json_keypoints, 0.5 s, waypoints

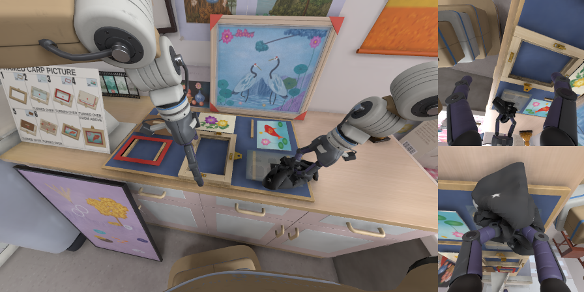R 336 -304 41, 13 32 -94, -94 33 -2, 0, tips 0 -14 143, 0 2 143. L 370 0 133, 0 -17 -98, 100 1 0, 126, tips 0 80 143, 0 -79 144. Base. Head -10 47. Camera 112 -16 445, 67 -11 -73, -17 -99 0
{"right": {"points": [320.6, -343.1, 153.5, 345.6, -307.8, 41.2, 326.8, -301.2, 40.8], "thumb": [0.0, -14.0, 143.3], "index": [0.0, 2.4, 143.1]}, "left": {"points": [369.7, 20.8, 251.1, 442.9, 0.6, 133.0, 296.8, -0.6, 132.9], "thumb": [0.0, 79.8, 142.9], "index": [0.0, -78.8, 143.7]}, "base": [0.0, 0.0, 0.000], "head": [-0.170, 0.820]}

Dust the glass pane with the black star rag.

{"right": {"points": [329.3, -250.5, 151.2, 353.1, -215.7, 38.4, 334.2, -208.9, 38.3], "thumb": [0.0, 9.1, 131.0], "index": [0.0, -30.0, 119.3]}, "left": {"points": [370.3, 20.9, 250.9, 443.7, 0.4, 132.9, 297.6, -0.4, 132.6], "thumb": [0.0, 79.8, 143.0], "index": [0.0, -79.1, 143.6]}, "base": [-0.1, 0.0, 0.000], "head": [-0.159, 0.815]}
